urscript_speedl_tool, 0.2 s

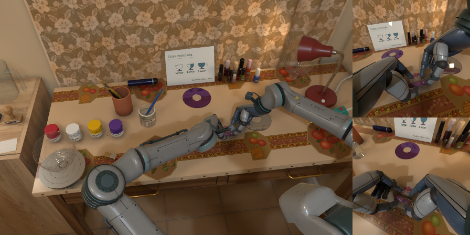R 199 871 683, -46 76 -47, -18 44 88, 11, tips 15 26 122, 16 68 123, 6 36 86, -9 31 78, -18 32 69. L 159 875 673, 53 84 14, 20 4 -98, 9, tips 15 -28 122, 15 -67 123, 7 -36 86, -9 -31 77, -18 -32 68. Camera 1654, -1 76 65, 100 2 0

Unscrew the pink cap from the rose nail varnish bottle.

speedl(in_tool([-0.003, 0.000, -0.002, -0.10, 0.03, -0.09]), a=5) # right
rq_move(223) # right
set_thumb([0.000, 0.000, 0.000]) # right
set_index([-0.007, -0.001, 0.004]) # right
set_middle([0.000, 0.000, 0.000]) # right
set_ring([0.000, 0.000, 0.000]) # right
set_little([0.000, -0.004, 0.009]) # right
speedl(in_tool([0.004, 0.002, 0.003, 0.07, -0.02, 0.00]), a=5) # left
rq_move(232) # left
set_thumb([0.000, 0.000, 0.000]) # left
set_index([0.000, 0.000, 0.000]) # left
set_middle([0.000, 0.000, 0.000]) # left
set_ring([0.000, 0.001, 0.006]) # left
set_little([0.000, -0.001, -0.005]) # left
